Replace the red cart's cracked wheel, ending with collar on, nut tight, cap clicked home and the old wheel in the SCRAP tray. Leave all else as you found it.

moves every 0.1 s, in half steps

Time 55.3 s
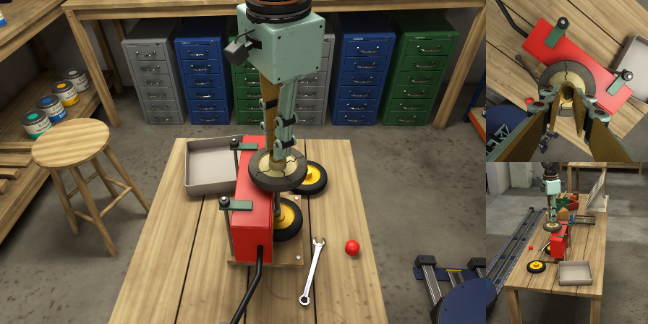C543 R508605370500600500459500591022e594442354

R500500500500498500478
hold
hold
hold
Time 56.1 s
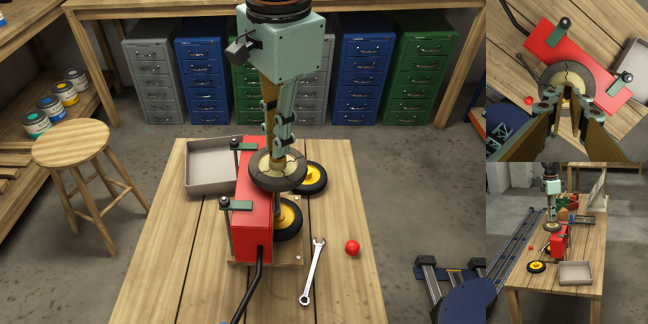C543 R508605370500600500453500588012e594442354

R500500500500434500500
R500500500500422500500
R500498500500420500500
R500498500500420500500
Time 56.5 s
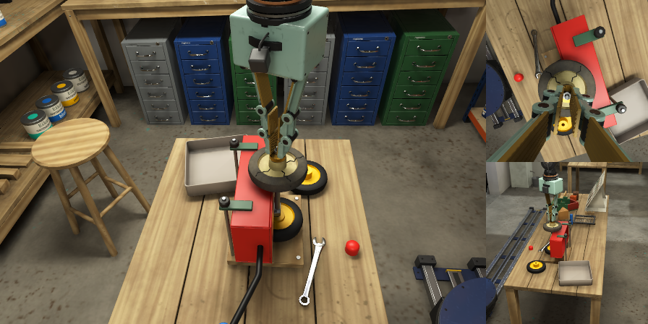C543 R508605370500600500416500554012e595442354

R500498500500420500500
R500496500500420500500
R500496500500420500500
R500496500500420500500
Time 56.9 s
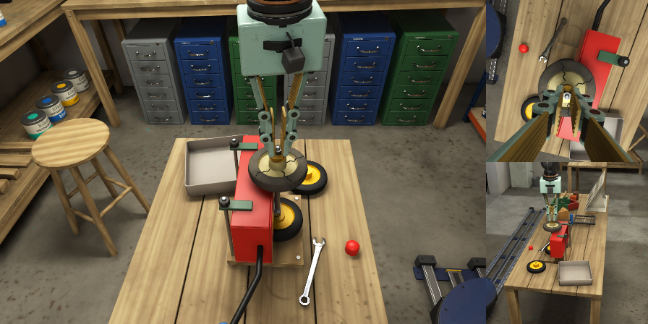C543 R508605370500600500400500497012e595442354

R500496500500420500500
R500496500500420500500
R500496500500420500500
R500496500501420499500
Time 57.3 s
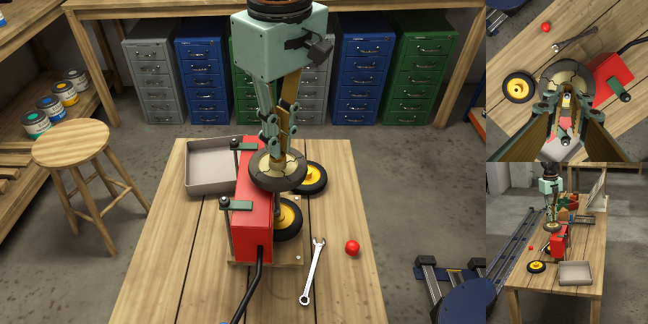C543 R508605370500600500425500434012e595441355

R500496500501418499500
R500496500500418500500
R500496500500420500500
R500496500500420500500
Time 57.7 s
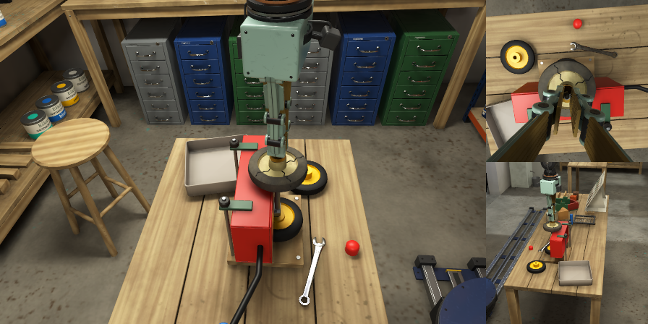C543 R508605370500600500477500403012e595442355

R500496500500420500500
R500496500500420500500
R500496500500420500500
R500496500500420500500
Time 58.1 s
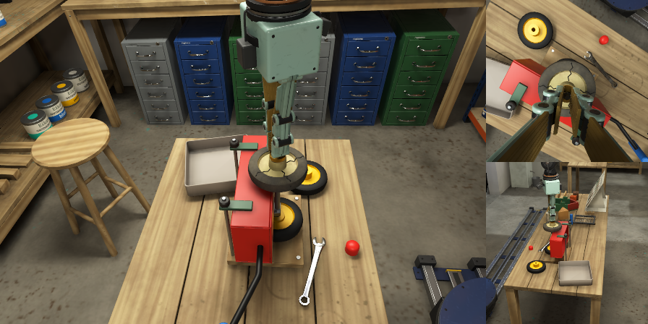C543 R508605370500600500530500405012e595442355

R500496500500420500500
R500496500501420501500
R500496500500420500500
R500496500500420500500
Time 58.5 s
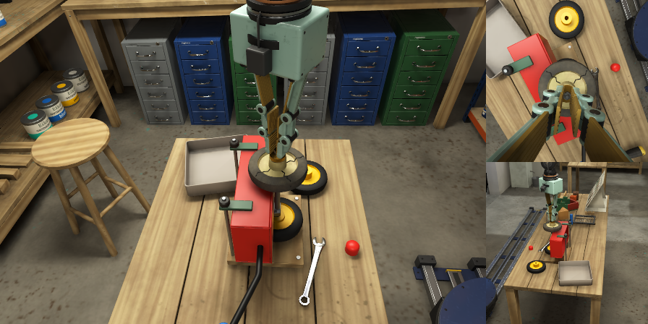C543 R508605370500600500579500439012e595442355

R500496500500420500500
R500496500501420501500
R500496500500420500500
R500496500500420500500
